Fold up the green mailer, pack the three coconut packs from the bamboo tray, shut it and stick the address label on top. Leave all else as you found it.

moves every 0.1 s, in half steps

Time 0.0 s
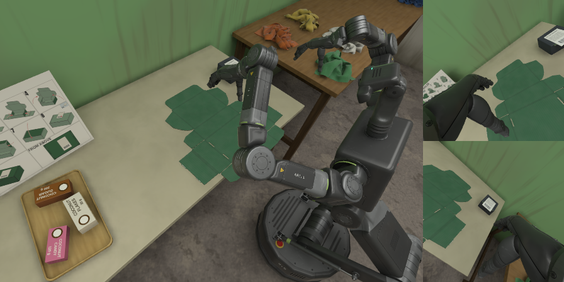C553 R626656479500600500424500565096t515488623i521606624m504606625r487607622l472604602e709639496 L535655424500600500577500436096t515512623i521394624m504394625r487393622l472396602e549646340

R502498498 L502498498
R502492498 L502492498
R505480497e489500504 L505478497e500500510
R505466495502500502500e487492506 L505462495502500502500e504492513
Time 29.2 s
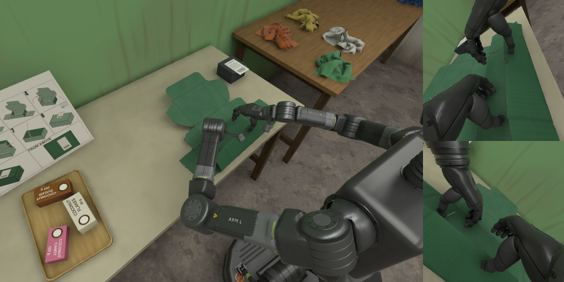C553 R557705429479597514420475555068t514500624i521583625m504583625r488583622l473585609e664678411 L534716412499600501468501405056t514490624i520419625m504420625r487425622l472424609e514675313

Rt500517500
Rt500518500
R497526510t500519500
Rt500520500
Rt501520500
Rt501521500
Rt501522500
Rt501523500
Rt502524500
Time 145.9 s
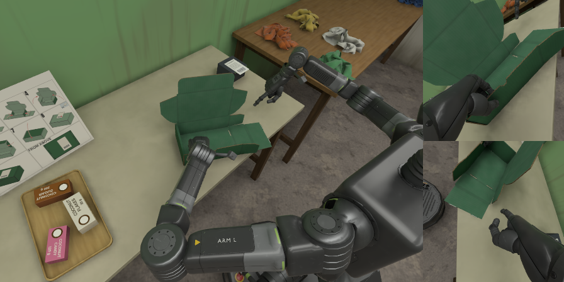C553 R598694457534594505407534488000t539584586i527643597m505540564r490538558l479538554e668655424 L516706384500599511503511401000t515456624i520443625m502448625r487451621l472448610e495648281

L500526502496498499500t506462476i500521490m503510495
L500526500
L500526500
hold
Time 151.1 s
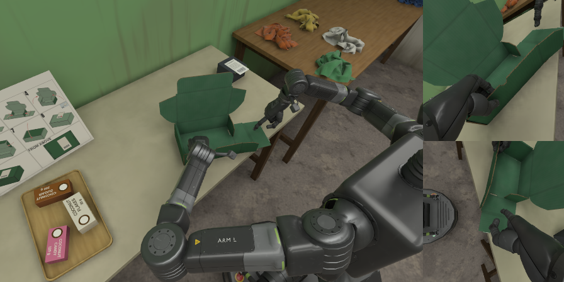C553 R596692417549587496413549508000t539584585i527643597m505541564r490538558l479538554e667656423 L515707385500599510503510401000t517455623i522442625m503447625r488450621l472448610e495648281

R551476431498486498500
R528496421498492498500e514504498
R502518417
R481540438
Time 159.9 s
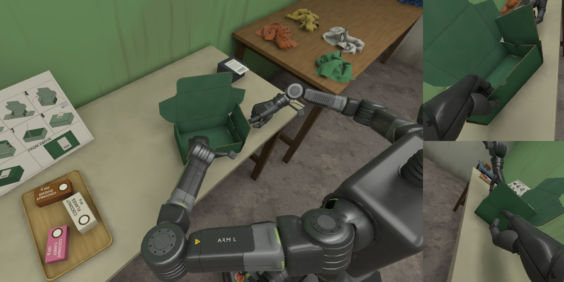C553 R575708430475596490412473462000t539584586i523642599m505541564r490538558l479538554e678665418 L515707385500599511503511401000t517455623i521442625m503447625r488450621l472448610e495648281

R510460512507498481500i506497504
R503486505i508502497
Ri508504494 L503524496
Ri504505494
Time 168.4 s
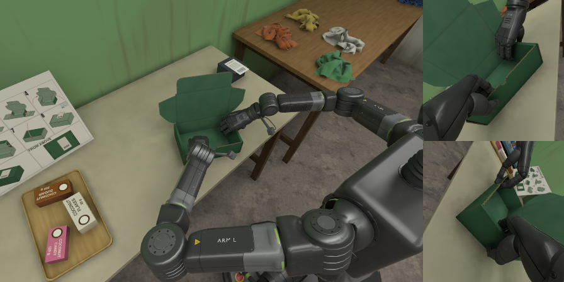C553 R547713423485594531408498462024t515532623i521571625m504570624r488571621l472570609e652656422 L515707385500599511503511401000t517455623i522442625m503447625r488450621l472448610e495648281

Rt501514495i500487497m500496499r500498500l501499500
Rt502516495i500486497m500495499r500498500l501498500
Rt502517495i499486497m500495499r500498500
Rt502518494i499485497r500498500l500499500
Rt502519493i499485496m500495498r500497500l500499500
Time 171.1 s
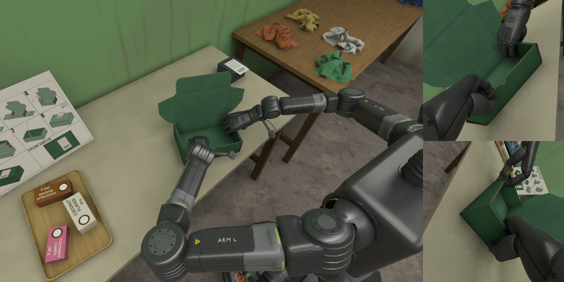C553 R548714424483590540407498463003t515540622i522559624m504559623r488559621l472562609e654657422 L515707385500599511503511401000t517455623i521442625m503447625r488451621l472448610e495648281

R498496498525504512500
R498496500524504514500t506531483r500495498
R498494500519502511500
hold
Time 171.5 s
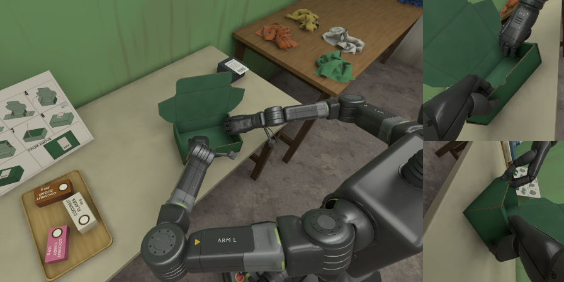C553 R548713424477581554407497465003t515540622i523558623m504560624r487560621l472562609e657662420 L515707385500599511503511401000t517455623i521442625m503447624r488451621l472448610e495648281

hold
R497500504502500500500
hold
Rr501493497
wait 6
Rt506530484
hold
hold
hold
R500506502
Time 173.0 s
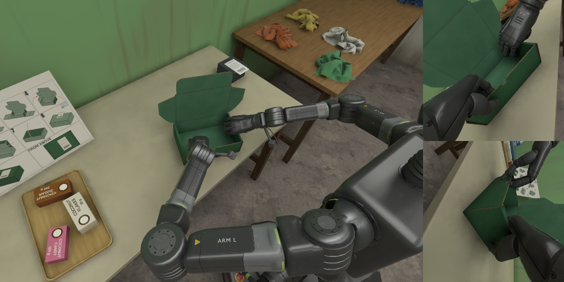C553 R548712424477580555407497464003t515540622i523558623m504560624r488559621l472562609e657663420 L515707385500599511503511401000t517455623i521442625m503447624r488451621l472448610e495648281

R500512502r501492496
R500516502
R500518502
hold
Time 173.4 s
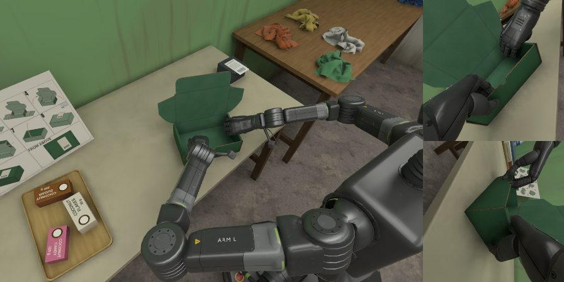C553 R548714425476580555407496464003t515540622i522558623m504559623r488559621l472562609e657664419 L515707385500599511503511401000t517455623i521442625m503447625r488451621l472448610e495648281

hold
R502518502t506527487i498486495m501495498
R502522502t505521491i498489496m501497499r501494497
R502526502503502496500t505518493i498491497m500498499
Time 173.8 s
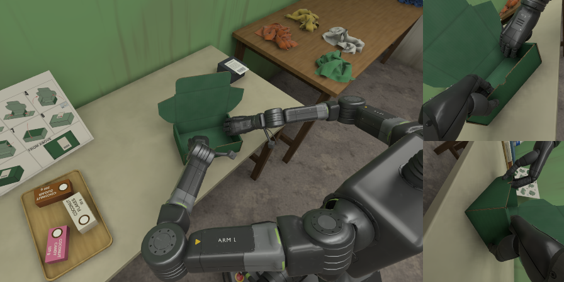C553 R547714424476580555407496464004t515540622i522558623m505559624r488559621l472562609e657664419 L515707385500599511503511401000t517455623i521441625m503447625r488451621l472448610e495648282

R502528502t503519491i498493497r500499500
Rt503518492i499494498m500499499
R504526503t503516494i500495499m500499500
Rt504515495m500499500
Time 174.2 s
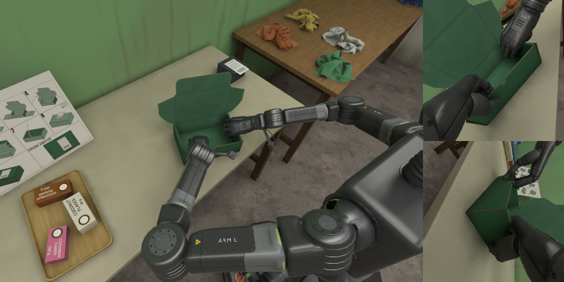C553 R548714424477580555406497465005t513540622i521559624m504560624r488560621l472562609e656664419 L515707385500599511503511401000t517455623i521441625m503447625r488451621l472448610e495648282

Rt504514495i500495499m500499500 L503528496
Rt504513495
hold
Rt503510497i500497499m500499500r500499500 L503526496t503471484i498518493m502509496r501503499
R502520502t501503499i500499500m500499500 L503522496t501490496i499506498m501503499r500501500
R501516504t500499500i500501500m500501500r500501500l500501500 L503518496t500501500i501500500m499500500r500499500l500499500
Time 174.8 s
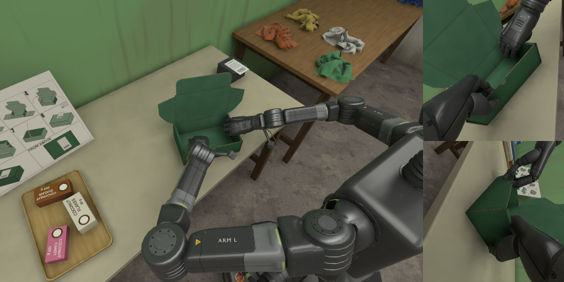C553 R547714424477581555406497465006t513538623i521559624m504560624r488560622l472562609e656664419 L515707385500599511503511401000t517455623i520441626m504446625r488450621l472448610e495648282

R501512504t500499500i500501500m500502500l500502500 L502514498i501499500m499499500r500499500l500498500
R501506504t500499500i500502500m500503500r500502500l500503500 L502506498t500502500i501499500m500499500r500498500l500497500
R501502504t500499500i500503500m500503500r500503500l500503500 L500494500t500502500i500498500m500498500r500498500l500497500
R502498502t501493500i500506500m500506500r500507500l500507500 L500488500t499508500i500495500m500495500r500493500l500494500
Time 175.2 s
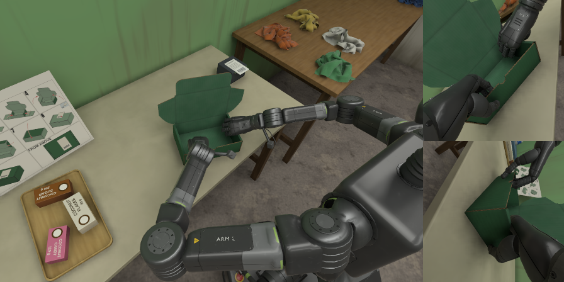C553 R547714425478581555406498465012t513536623i521562624m504564624r488563621l472565609e656664419 L515707385501600509503509400003t517458623i521438626m503443625r488447621l473445610e495648282

R504494503t501489501i500506501m500505501r500507500l500507500 L502486500t499515500i500489499m500489499r500486500l500488500
R502488500t502490501 L502486500t499515501m501489500r500488500l500488500
R502480500i500502501 L502476500i500495500r500489500
R502470498i500501500m500501500e499478510 L502462500t499505501i500501501l500494500
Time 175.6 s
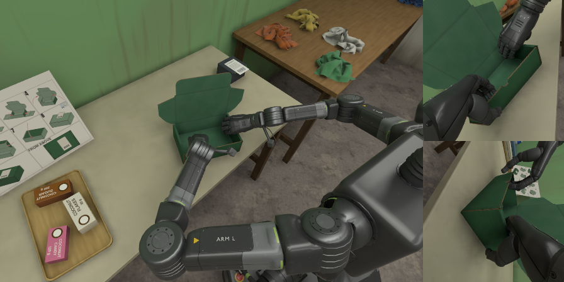C553 R547711425478580556406498465027t515525624i521568625m504568625r488569621l472572609e656663420 L515703385501600509503509400029t516474624i521428625m504432625r488432621l473432610e495647281

R504462499i500501500e500472512 L502450500i500503500
R504454499498500500500e502474512 L500446498
R511452496488504500500 L489452492500504500500
R517452494480508501500 L478460485500506500500
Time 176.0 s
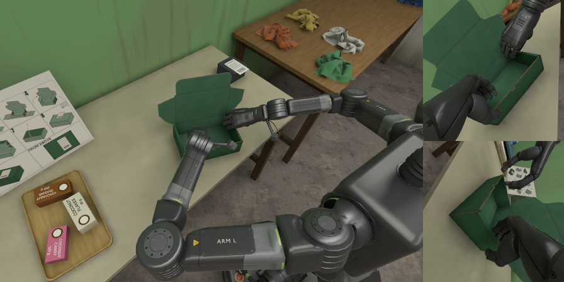C553 R548702424479583552406496467028t515525624i521568625m504569625r488569621l472572609e657657422 L513693384501600509502509400029t515475625i521431625m504432625r488430621l473429610e494643280

R522454491472510500500 L471468479500508500500
R524454489467512501500 L467474477500510500500
R526454490465512501500 L463476478500510500500
R530456490467514501500 L461478474500510500500
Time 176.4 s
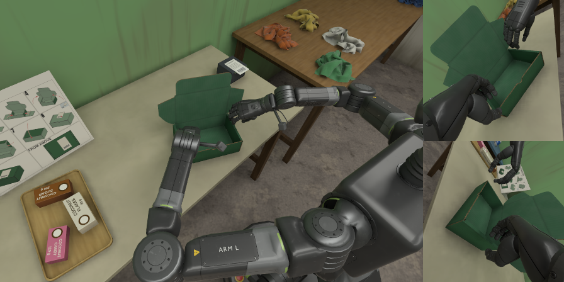C553 R553692421482593532403489477028t515525624i521568625m504569625r488569621l472572609e661653424 L505687379501600509495509401029t515475625i521431625m504432625r488430621l473429610e494639274

R545462497471514502500 L457480463500516502500
R564468504476514500500 L451484448498522502500
R583476512482514499500 L445488433496526501500
R597480516486514498500 L441490422496530501500
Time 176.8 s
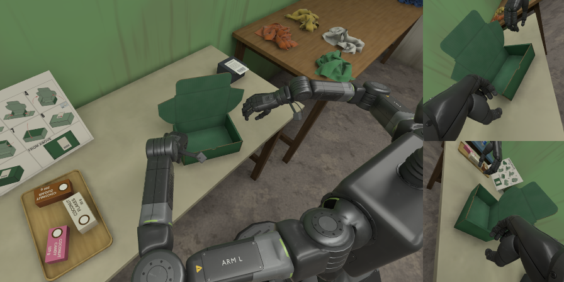C553 R568686422484597519402486490028t515525624i521568625m504569625r488569621l472572609e674650425 L493685367502600507478507403029t515475625i521431625m504432625r488430621l473429610e495636265

R602482519488514498500e597474490 L437492418496532501500
R602480519488516498500 L437492418496534501500
R602482521486516496500 L439492418495534503500
R600482521486514496500 L439492420495532503500
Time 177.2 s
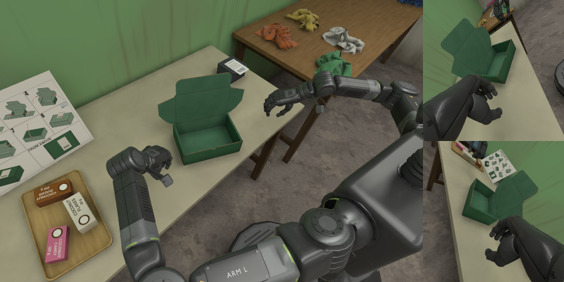C553 R590683426488599511401487503028t515525624i521568625m504569625r488569621l472572609e695644421 L480683349502600504455504411029t515475625i521431625m504432625r488430621l473429610e497634258

R600480521488514498500 L437492420496532501500
R602482519488514498500 L437492418496534501500
R602482519486514498500 L437492418495534503500e497492508
R594482518486514498500 L443492425495530503500
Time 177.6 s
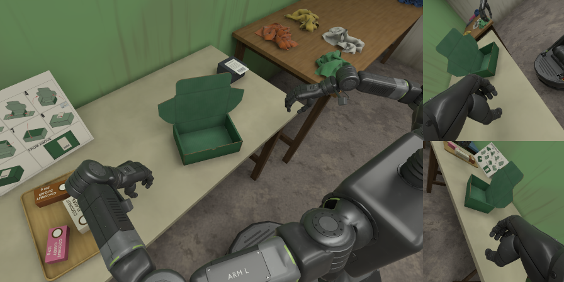C553 R612679430489599503402489514028t515525624i521568625m504569625r488569621l472572609e715638412 L466682331501600501435502424029t515475625i521431625m504432625r488430621l473429610e497633257

R559488513 L464494454496518501500
hold
L498500502498502502500
hold
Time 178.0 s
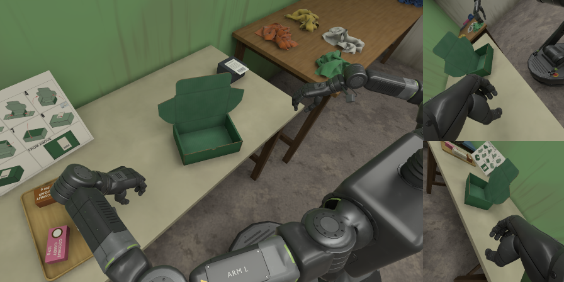C553 R616678431490599502402489517028t515525624i521568625m504569625r488569621l472572609e720635408 L463681328501600500431501428029t515475625i521431625m504432625r488430621l473429610e497633259

R502500500
hold
B501507498
B503518495
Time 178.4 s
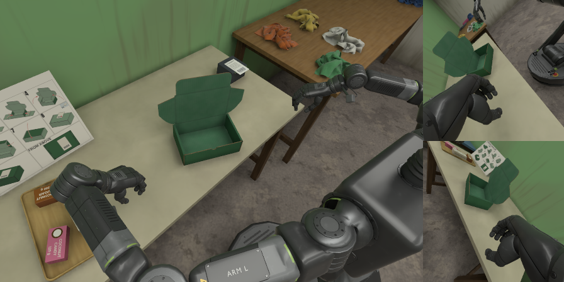C553 R616678430489599501402489517028t515525624i521568625m504569625r488569621l472572609e720635408 L462681328500600500431500428029t515475625i521431625m504432625r488430621l473429610e496633259

L496502497 B506531492
B508541490
B510550488
R494498499 B511554486
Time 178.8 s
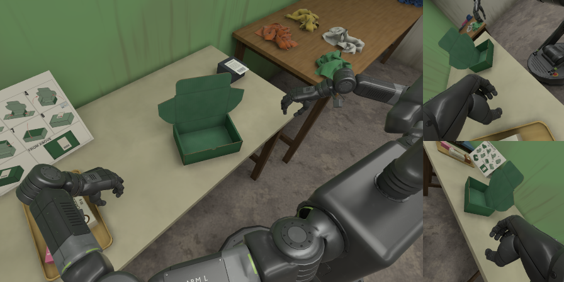C553 R601678422490599502403490520028t515525624i521568625m504569625r488569621l472572609e706635398 L443682325501600500428500430029t515475625i521431625m504432625r488430621l473429610e478633256

B511555485
B511554486
B510550487
B508542489
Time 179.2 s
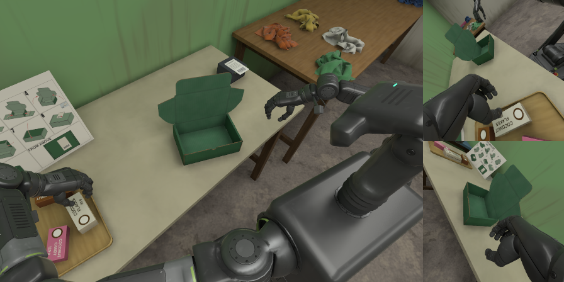C553 R584678415490599502404490524028t515525624i521568625m504569625r488569621l472572609e688635385 L422682324501600500425501433029t515475625i521431625m504432625r488430621l473429610e454633253

B506532491
B504520495
B501508498
hold
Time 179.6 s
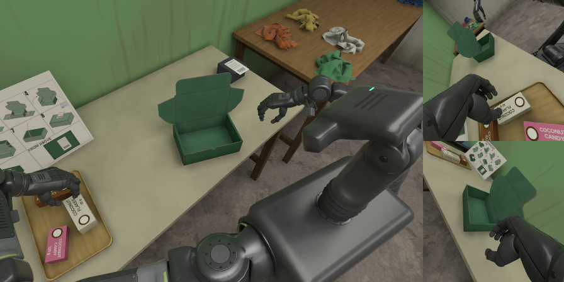C553 R578678412490599502404490526028t515525624i521568625m504569625r488569621l472572609e680635380 L416682324501600500424500434029t515475625i521431625m504432625r488430621l473429610e443633252

hold
hold
hold
hold
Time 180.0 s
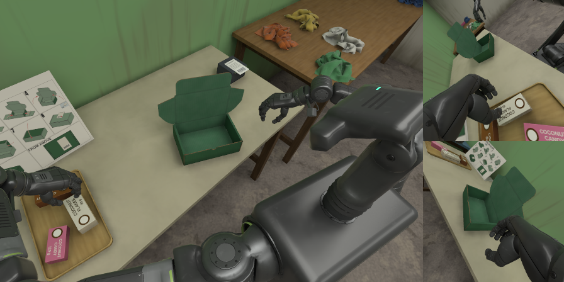C553 R579678412490599502404490526028t515525624i521568625m504569625r488569621l472572609e680635380 L416681324500600500425500434029t515475625i521431625m504432625r488430621l473429610e444633252

hold
hold
hold
L502510502t500502500i500498500m500497500r500498500l500497500
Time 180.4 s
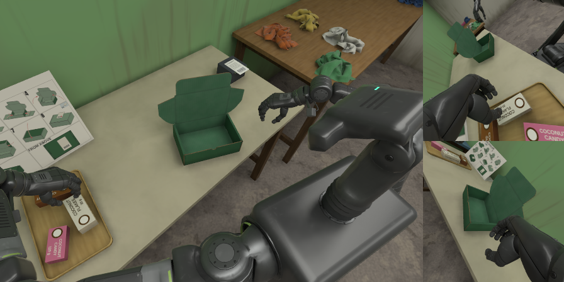C553 R579678412490599502404490526028t515525624i521568625m504569625r488569621l472572609e680635380 L416682324500600500425500434030t515475625i521431625m504431625r488430621l473429610e444633252

L501524504t500508500i500492500m500492500r500492500l500492500
L499532506t500513500i500487500m500487500r500487500l500487500
L499532504t500517500i500484500m500484500r500485501l500484499
L501530504m500488500r500489500l500490499
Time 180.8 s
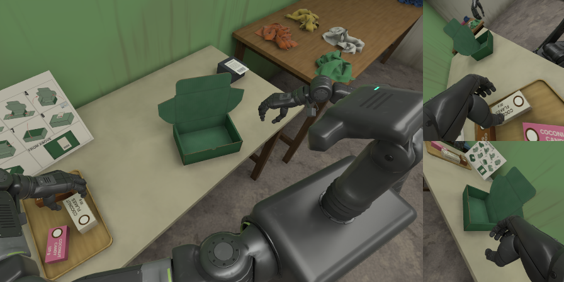C553 R579678412490599502404490526028t515525624i521568625m504569625r488569621l472572609e680635380 L416689325501600500425500434061t515491625i521415625m504415625r487415622l473411609e443635254

L501526504r500494500
L501516504500502502500l500499500
hold
hold
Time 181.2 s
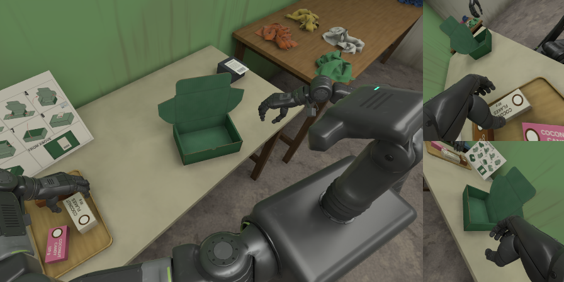C553 R579678412490599502404490526028t515525624i521568625m504569625r488569621l472572609e680635380 L416692326500600500424500435068t515495625i521412625m504412625r487411622l473409609e443636255

hold
hold
L500524500
L500550498
L502558498
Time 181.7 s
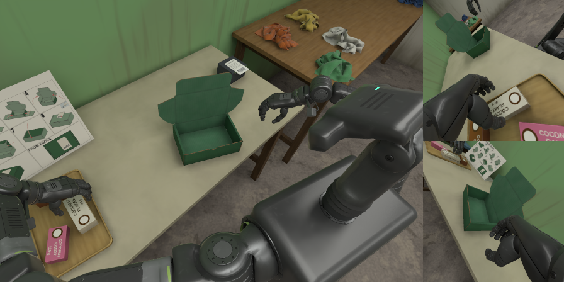C553 R579678412490599502404490526028t515525624i521568625m504569625r488569621l472572609e680635380 L416699325500600499424500435068t515495625i521412625m504412625r487411622l473409609e443638255

L502550500
L500540500
L500528500
L502522500
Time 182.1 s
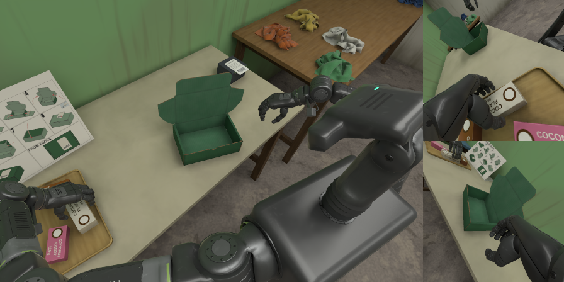C553 R579678412490599502404490526028t515525624i521568625m504569625r488569621l472572609e680635380 L416707325500600500424500435068t515495625i521412625m504412625r487411622l473409609e444641257

L502520500
L502512500
hold
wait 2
Lt500498500i500504500m500503500r500503500l500502500
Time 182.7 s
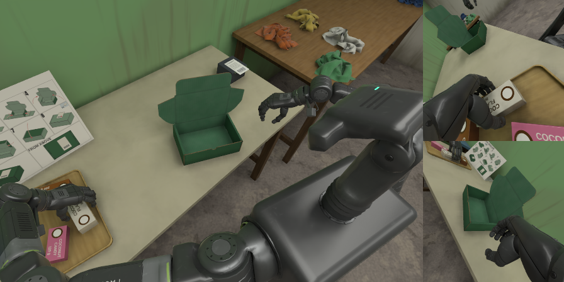C553 R579678412490599502404490526028t515525624i521568625m504569625r488569621l472572609e680635380 L416710325500600500424500435068t515495625i521412625m504412625r487411622l473409609e444642258

Lt500496500i500506500m500505500r500505500l500505500
Li500506500m500505500r500505500l500504500
Lt500496500i500505500m500505500r500505500l499500499
Lt500497500i500505500m500505500r500505500l499497498
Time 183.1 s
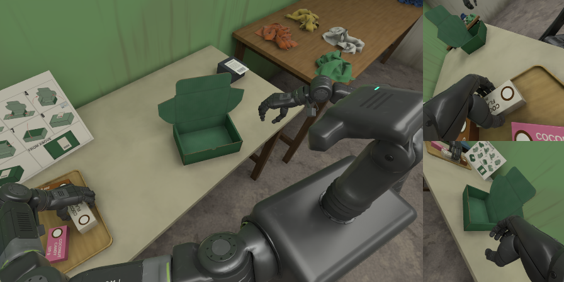C553 R579678412490599502404490526028t515525624i521568625m504569625r488569621l472572609e680635380 L416710325500600500424500435058t515491625i521419625m504417625r487417622l474418611e444642258

Lt500496500i500505500m500505500r500505500
Lt500496500i500501500m500505500r500505500l499492498
Lt500501500i500499500m500505500r500505500
Lt500497500i499502500m501500500r500505500
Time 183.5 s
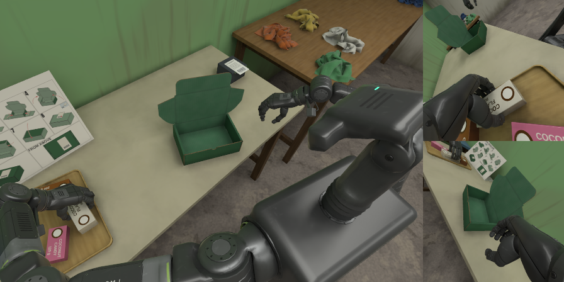C553 R579678412490599502404490526028t515525624i521568625m504569625r488569621l472572609e680635380 L416710325500600500424500435054t515490625i521421625m504422626r487423622l473412610e444642258

Lt500491499i499505499m500500499r500501500
Lt500484498i500507499m500501499r500501500
Lm500503499
Li500508500m500505500
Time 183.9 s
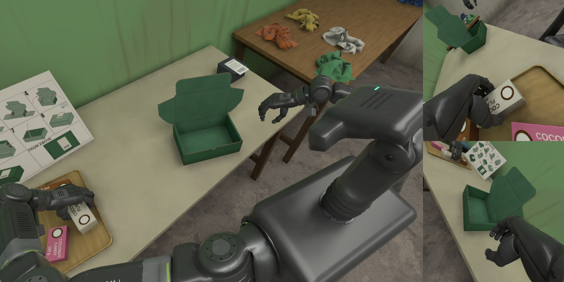C553 R579678412490599502404490526028t515525624i521568625m504569625r488569621l472572609e680635380 L416710325500600500424500435051t516488624i521422625m504422625r487423622l473410609e444642258

hold
hold
Lm500504499
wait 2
L500472500
L500444500
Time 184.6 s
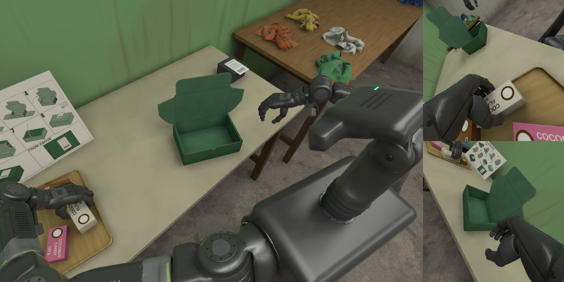C553 R579678412490599502404490526028t515525624i521568625m504569625r488569621l472572609e680635380 L416706326500600500424500435051t515488624i521423626m504423625r487423622l473410609e444641257

L502420500
L506412503e498468488
L517414511
L533428523500502500500t499486499
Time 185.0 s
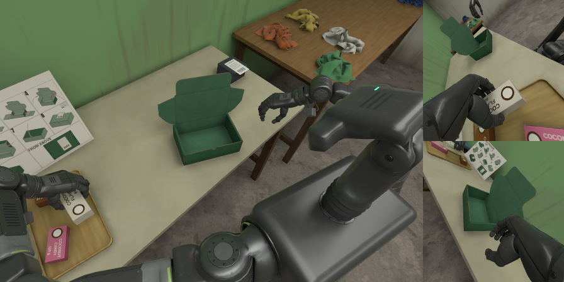C553 R579678412490599502404490526028t515525624i521568625m504569625r488569621l472572609e680635380 L418689327500600500424499435051t515488624i521423626m504423625r487423622l473410609e443635254

L553454538500506500500
L571472551500506500500
L582484559500508500500
L586490561500508498500
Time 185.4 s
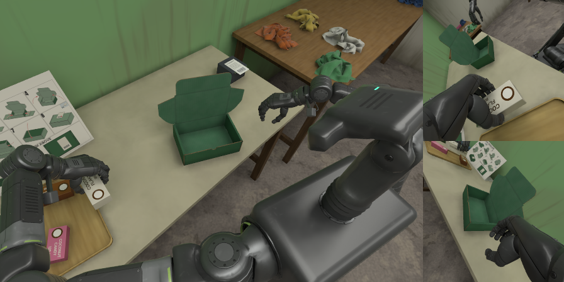C553 R579678412490599502404490526028t515525624i521568625m504569625r488569621l472572609e680635380 L433684338499600499421499439051t515488624i521423626m504423625r487423622l473410609e443635256

L588492564500508498500
L588494562502506500500e497506536
L588492562502508500500e496502542
L588492562500508500500e496504552
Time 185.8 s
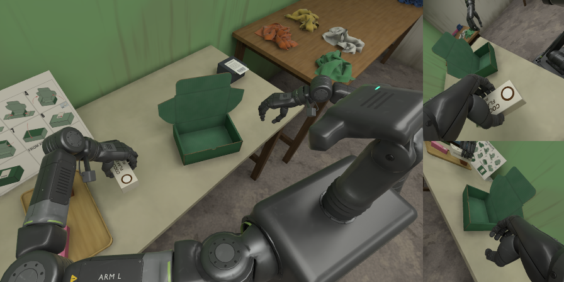C553 R579678412490599502404490526028t515525624i521568625m504569625r488569621l472572609e680635380 L452683352500600500417499444051t515488624i521423626m504423625r487423622l473410609e442636264

L588494562500508500500e499510561
L588492564500508498500e503508563
L588494562500506498500e504506565
L586496561502506500500
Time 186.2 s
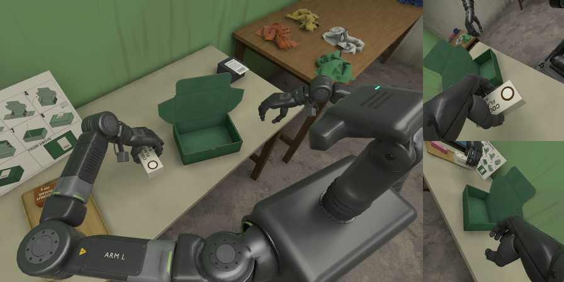C553 R579678413490599502404490526028t515525624i521568625m504569625r488569621l472572609e680635380 L471682365500600499414500448051t515488624i521423626m504423625r487423622l473410609e443638278

R500498498 L588498562502508500500
L588500562500508500500
L586504561500508500500
L586506561502508500500e527504579
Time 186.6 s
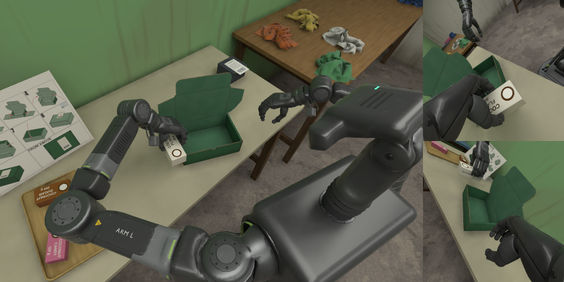C553 R579678413490599502404490526028t515525624i521568625m504569625r488569621l472572609e680635380 L490683379500600499411499454051t515488624i521423626m504423625r487423622l473410609e447640295

L586504559502506500500e531502577
L586504559502508500500e539504581
L586504559500508498500e544504581
L586504561500508498500
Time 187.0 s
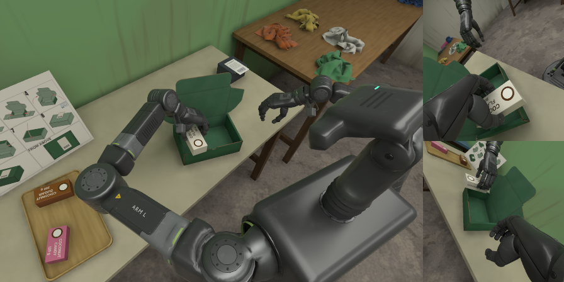C553 R579678413490599502404490526028t515525624i521568625m504569625r488569621l472572609e680635380 L509684393500600499409500459051t515488624i521423626m504423625r487423622l473410609e455641313

L586504559502506500500
L586502559502506500500
L584504559502508500500
L579504554502508500500e571496565
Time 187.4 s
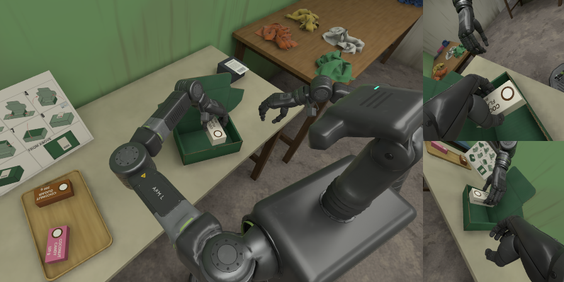C553 R579678413490599502404490526028t515525624i521568625m504569625r488569621l472572609e680635380 L528686407500600499407500464051t515488624i521423626m504423625r487423622l473410609e469642330

L550500532
L515498508
L496498497
hold
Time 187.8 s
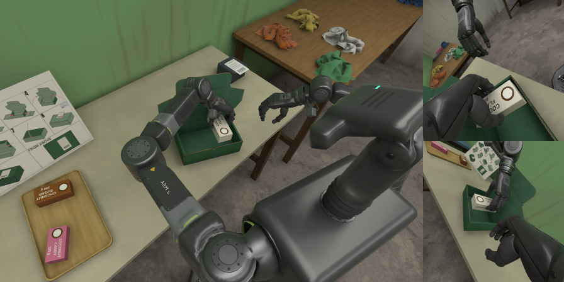C553 R579678413490599502404490526028t515525624i521568625m504569625r488569621l472572609e680635380 L532686409500600500406500465051t515488624i521423626m504423625r487423622l473410609e475641335

L498500498
L495516505
L490532513500502498500
L490544511
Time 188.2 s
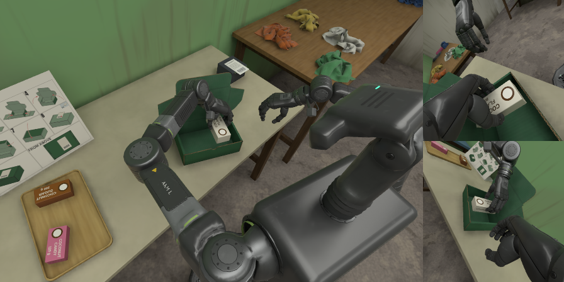C553 R579678413490599502404490526028t515525624i521568625m504569625r488569621l472572609e680635380 L531691412500600500406500466051t515488624i521423626m504423625r487423622l473410609e476644335

L493552505
L496554501
L498554502
L500550500e512520502
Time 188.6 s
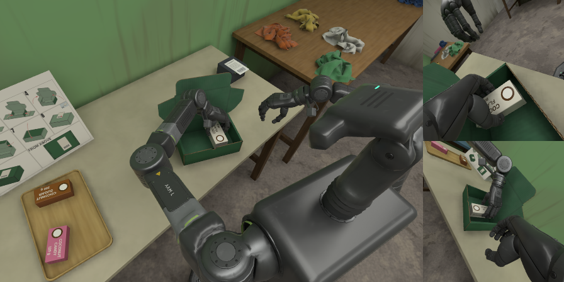C553 R579678413490599502404490526028t515525624i521568625m504569625r488569621l472572609e680635380 L530703413501600500406501466051t515488624i521423626m504423625r487423622l473410609e479650335

L498546500
L498534500
L498522498
L498508498
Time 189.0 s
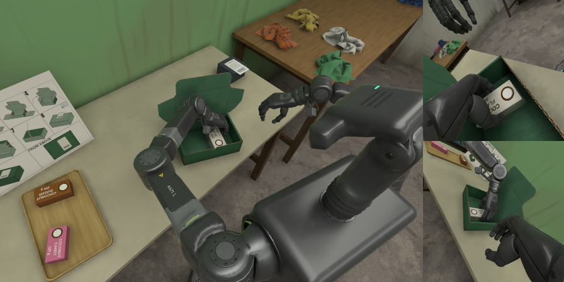C553 R579678413490599502404490526028t515525624i521568625m504569625r488569621l472572609e680635380 L530710413501600500406501466051t515488624i521423626m504423625r487423622l473410609e481653335

hold
hold
L500496498t499490499i500506499m501503499
L500492498t500497500i500502500m500501500r500501500
L499484496t500501500i500499500m500499500r500499500
